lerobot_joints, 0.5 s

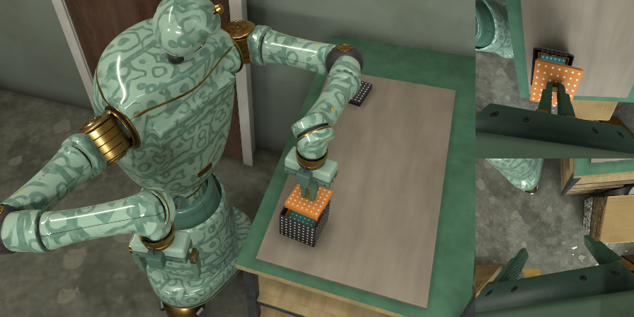R joints 141 74 -112 123 -114 118 -112, 418 -340 190, 0 1 -100, 87 50 1, 110. L joints 111 14 -85 89 136 -118 36, 518 20 168, 1 -1 -100, 98 19 0, 11. Torso joints 206. Camera 927 -596 1121, -48 46 -74, 74 67 -7
{"right_j1.pos": 140.9, "right_j2.pos": 74.2, "right_j3.pos": -111.8, "right_j4.pos": 123.3, "right_j5.pos": -114.2, "right_j6.pos": 117.7, "right_j7.pos": -111.6, "right_grip.pos": 100, "left_j1.pos": 111.2, "left_j2.pos": 14.5, "left_j3.pos": -85.4, "left_j4.pos": 89.4, "left_j5.pos": 135.9, "left_j6.pos": -117.8, "left_j7.pos": 36.2, "left_grip.pos": 10, "t1.pos": 206.3}

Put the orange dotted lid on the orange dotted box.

{"right_j1.pos": 140.9, "right_j2.pos": 74.2, "right_j3.pos": -111.8, "right_j4.pos": 123.3, "right_j5.pos": -114.2, "right_j6.pos": 117.7, "right_j7.pos": -111.5, "right_grip.pos": 100, "left_j1.pos": 109.5, "left_j2.pos": 14.4, "left_j3.pos": -86.5, "left_j4.pos": 92.0, "left_j5.pos": 133.0, "left_j6.pos": -114.8, "left_j7.pos": 39.7, "left_grip.pos": 7, "t1.pos": 206.2}
